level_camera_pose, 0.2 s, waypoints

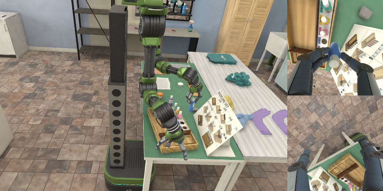R 193 790 689, 0 100 0, -89 0 46, 126, tips 0 -75 146, 12 74 147, -12 74 147. L 409 819 1182, 0 100 -2, 95 0 31, 23, tips 0 21 145, 12 -20 146, -12 -20 146. Base. Camera 1866, 4 56 83, 100 -7 0
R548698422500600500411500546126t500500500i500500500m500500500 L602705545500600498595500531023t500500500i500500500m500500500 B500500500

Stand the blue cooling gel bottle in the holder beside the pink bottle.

L593710537498600498597502523009t500489496i500509497m500510497
